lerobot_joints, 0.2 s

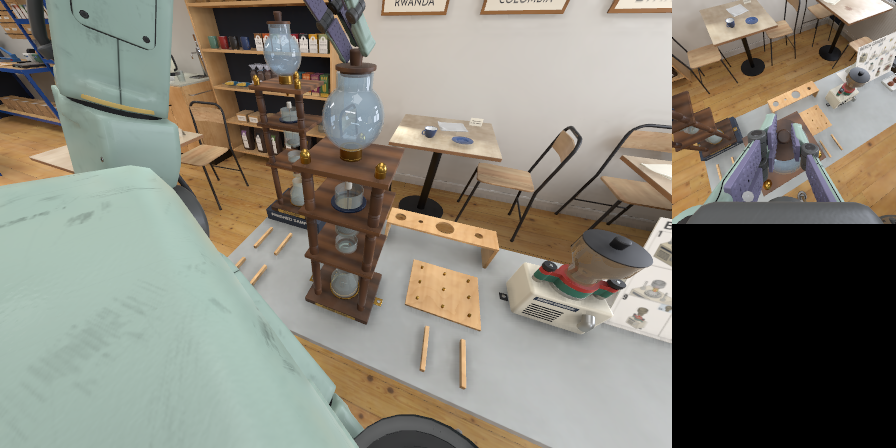R joints -101 110 25 80 -112 -112 -2, 487 326 601, 67 -3 -74, -5 -100 0, 18. Torso joints 618. Base. Head 48 42. Camera 213 62 615, 50 55 -67, 74 -67 0
{"j1.pos": -101.2, "j2.pos": 110.4, "j3.pos": 24.6, "j4.pos": 79.7, "j5.pos": -112.2, "j6.pos": -112.1, "j7.pos": -2.3, "grip.pos": 15, "t1.pos": 618.4, "forward.pos": 0.0, "left.pos": 0.0, "turn_left.pos": 0.0, "pan.pos": 47.7, "tilt.pos": 41.8}

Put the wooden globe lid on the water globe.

{"j1.pos": -102.2, "j2.pos": 110.0, "j3.pos": 25.4, "j4.pos": 80.6, "j5.pos": -113.0, "j6.pos": -111.1, "j7.pos": -2.1, "grip.pos": 10, "t1.pos": 618.4, "forward.pos": 0.0, "left.pos": 0.0, "turn_left.pos": 0.0, "pan.pos": 47.6, "tilt.pos": 41.8}
